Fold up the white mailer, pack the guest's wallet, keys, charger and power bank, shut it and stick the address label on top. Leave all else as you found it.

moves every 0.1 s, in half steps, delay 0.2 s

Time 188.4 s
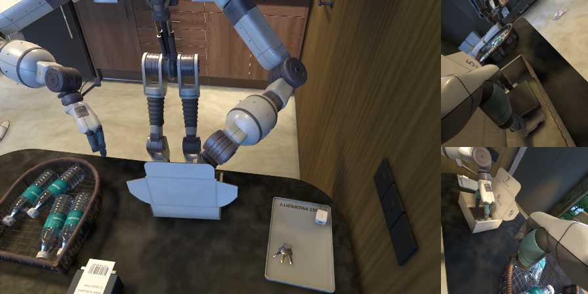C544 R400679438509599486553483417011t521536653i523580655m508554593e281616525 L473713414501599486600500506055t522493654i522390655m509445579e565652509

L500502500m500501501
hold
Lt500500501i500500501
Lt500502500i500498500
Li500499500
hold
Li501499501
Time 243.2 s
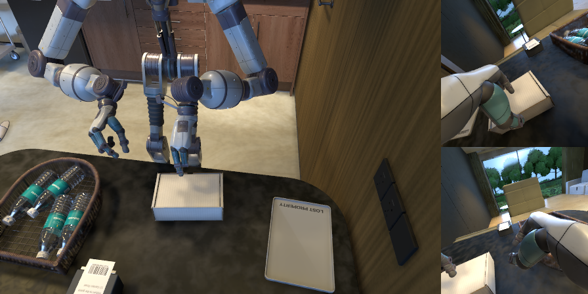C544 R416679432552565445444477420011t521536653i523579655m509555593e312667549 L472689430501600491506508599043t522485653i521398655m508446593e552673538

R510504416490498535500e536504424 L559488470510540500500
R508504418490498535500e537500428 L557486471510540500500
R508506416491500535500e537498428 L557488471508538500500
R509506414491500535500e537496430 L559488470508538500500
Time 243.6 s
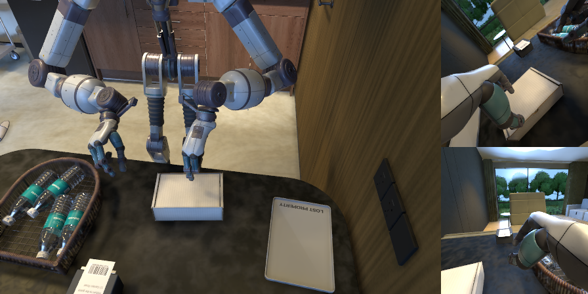C544 R418682413535573441454458422011t521536653i523580655m509555593e319668533 L484687424501600498533501594043t522485653i521398655m508446593e568660532

R512510415491498535500e536494432 L561490470510538500500
R512508415490498535500e536490434 L560486468510538500500
R510508418490498535500e539488436 L556488469508538500500
R510508416491498533500e539486438 L555488471508538500500
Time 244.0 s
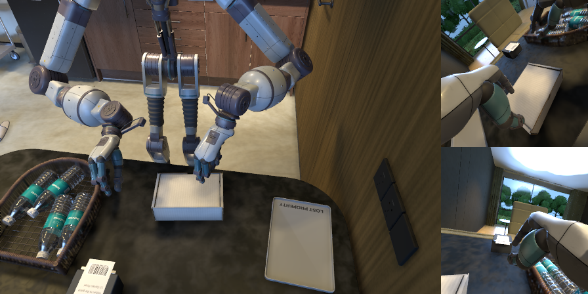C544 R419683395516575436467443425011t521536653i523580655m509555593e328666518 L496685419503600504558495581043t522485653i521398655m508446593e577648526

R509514414491498533500e542486439 L555490473510538498500
R509522414491498531500e543486443 L557488471510538498500
R506542425493498524500e541492456 L556490469510538498500
R500558438497498515500e538500471 L553492472508534498500
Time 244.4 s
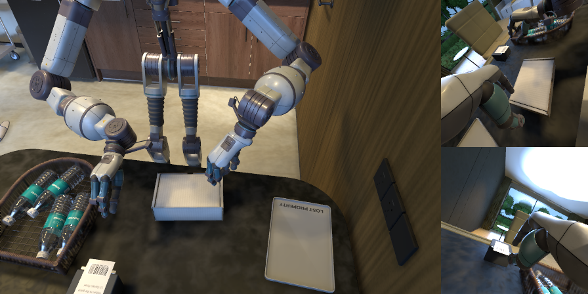C544 R421685377498572431484431429011t521536653i523580655m509555593e337663505 L508682413506599509578489561043t522485653i521398655m508446593e579641518

R497570449e537506481 L531494483506522499500
R496568462498500500500e534506488 L511496495
R496544480
R499516494
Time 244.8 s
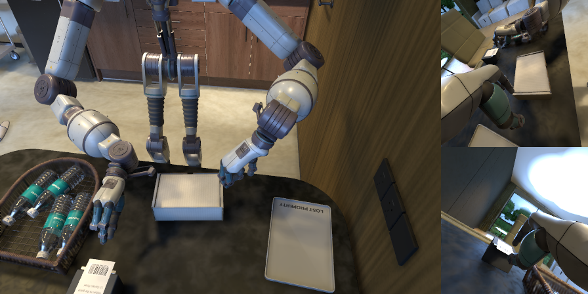C544 R421698363491570429492428431011t521536653i523580655m509555593e345664500 L517681408509599513589486543043t522485653i521398655m508446593e578638512

hold
hold
hold
hold
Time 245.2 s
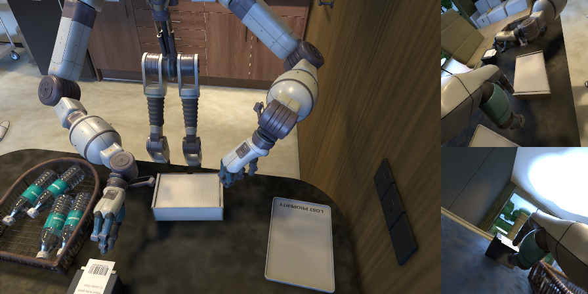C544 R421701361492569428491428431011t521536653i523580655m509555593e346664499 L517681408509599513589486544043t522485653i521398655m508446593e578638512

hold
R498500502
hold
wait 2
R498502484
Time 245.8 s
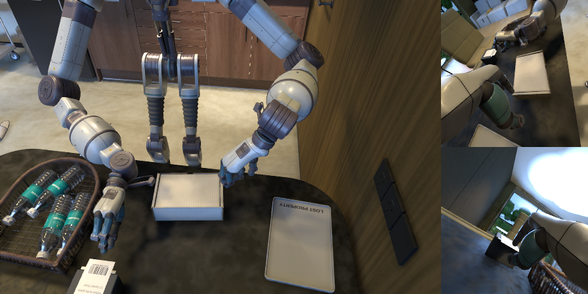C544 R420701362492569428491428431011t521536653i523580655m509555593e346664500 L517681409509599513589486544043t522485653i521398655m508446593e578638512

R495504470
R496504464
R497504468
R498502472
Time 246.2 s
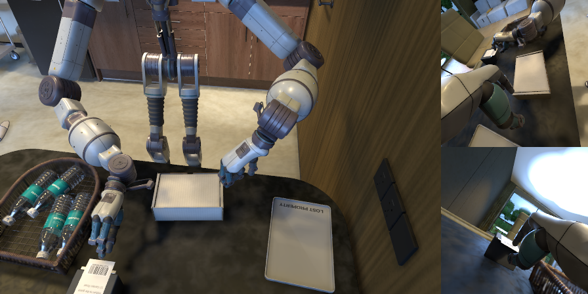C544 R420702357491569428491428431011t521536653i523580655m509555593e348663497 L517681408510599513589486544043t522485653i521398655m508446593e578638512

R495500477
R496498484
hold
hold
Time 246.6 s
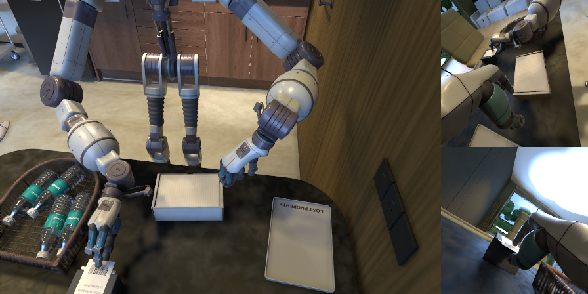C544 R419702351492569428491428431011t521536653i523580655m509555593e351662495 L517681408510599513589486544043t522485653i521398655m508446593e578638512

Rt500502500i500498500
Rt500505500i500495500
Rt500505500
Rt500505500i501495500
Rt500504500i501495500
Rt500504500i501495500
